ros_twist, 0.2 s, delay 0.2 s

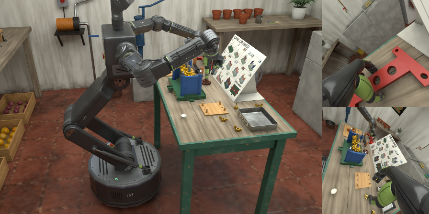R 396 -441 1059, -2 0 -100, 61 80 -1, 44, tips 15 17 124, 24 77 125, 6 76 125, -10 40 66, -21 39 60. L 689 275 817, -1 0 -100, -100 -2 1, 64, tips 15 -7 124, 24 -86 125, 6 -87 125, -10 -40 66, -21 -39 60. Base. Camera -100 -1620 1615, 19 84 -50, 98 -22 0

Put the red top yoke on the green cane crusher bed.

right_twist: {linear: {x: 0.000, y: 0.000, z: 0.000}, angular: {x: 0.00, y: 0.00, z: 0.00}}
right_gripper: {position: 0.045}
right_thumb: {thumb_x: 0.000, thumb_y: 0.000, thumb_z: 0.000}
right_index: {index_x: 0.000, index_y: 0.000, index_z: 0.000}
right_middle: {middle_x: 0.000, middle_y: 0.000, middle_z: 0.000}
right_ring: {ring_x: 0.000, ring_y: 0.000, ring_z: 0.000}
right_little: {little_x: 0.000, little_y: 0.000, little_z: 0.000}
left_twist: {linear: {x: 0.000, y: 0.000, z: 0.000}, angular: {x: 0.00, y: 0.00, z: 0.00}}
left_gripper: {position: 0.054}
left_thumb: {thumb_x: 0.000, thumb_y: -0.030, thumb_z: 0.000}
left_index: {index_x: 0.000, index_y: 0.023, index_z: 0.000}
left_middle: {middle_x: 0.000, middle_y: 0.022, middle_z: 0.000}
left_ring: {ring_x: 0.000, ring_y: 0.000, ring_z: 0.000}
left_little: {little_x: 0.000, little_y: 0.000, little_z: 0.000}
cmd_vel: {linear: {x: 0.000, y: 0.000}, angular: {z: 0.00}}
